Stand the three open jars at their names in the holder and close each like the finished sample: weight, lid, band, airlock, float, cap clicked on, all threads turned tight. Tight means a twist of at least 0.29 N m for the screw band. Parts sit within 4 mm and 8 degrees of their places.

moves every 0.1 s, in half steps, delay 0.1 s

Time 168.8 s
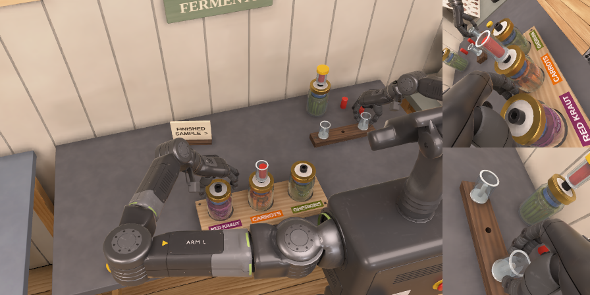C548 R613767515500600500415500552028t515524624i524567625m506566625r490543556l478542551e681695447 L486748431499600502410500455081t515501624i524405625m507405625r490460566l478461559e446690350

L505496497504404501500
L504496499502412500500
L502498500502414500500
L502500500502414500500
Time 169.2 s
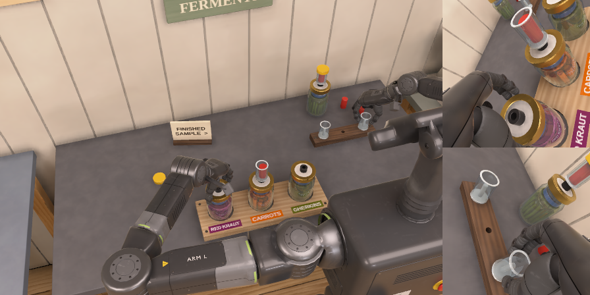C548 R613766515500600500415500552028t515524624i524567625m506566625r490543556l478542551e681695447 L486748431497600502454501411081t515501624i524405625m507405625r490460566l478461559e447692337

L502500499502414500500
L502496500502412500500
L501496502502406500500e489492561
L501496502502400500500
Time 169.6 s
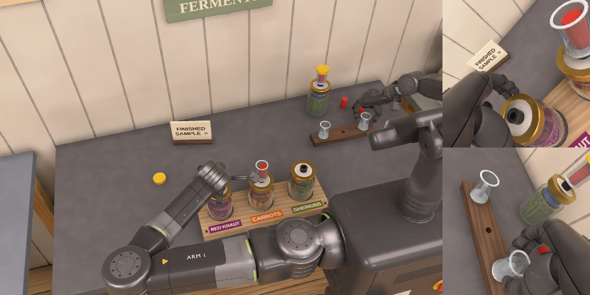C548 R613766515500600500415500552028t515524624i524567625m506566625r490543556l478542551e681695447 L486748431496600501510501401081t515501624i524405625m507405625r490460566l478461559e447692338

L500498502500392500500e497482623
L500500500500386500500t500493500i500507500m500505500
L500498502500384502500
L502498500500404502500t500494500i500506500m500505500e525490626
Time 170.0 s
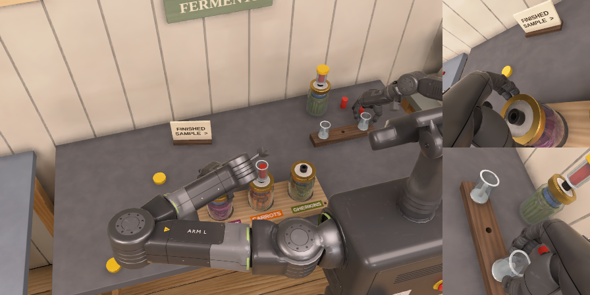C548 R613767515500600500415500552028t515524624i524567625m506566625r490543556l478542551e681695447 L486748431497600500573502432075t515498624i524409625m507408625r490460566l478461559e446689359

L502498499498444501500t500498500i500506500m500505500
L499498496498478501500i500502501m500505500
L499498496498496501500t500492501i500504501m499503500
Lt501474498i499512500m499510498r500500498l501500498
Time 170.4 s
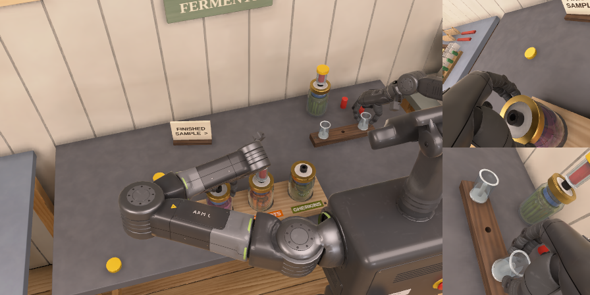C548 R613767516500600500415500552028t515524624i524567625m506566625r490543556l478542551e681695447 L486748431497600498592502461070t515496624i524412625m507411626r490460566l478461559e449688374

L501498496t502458492i498521498m499518496r500500497
L501500496500504500500t503453489i498524497m500522495l501500497
L499504498500534500500i498525497r500500497
L499510496500572500500m500523496r500500497l501500498
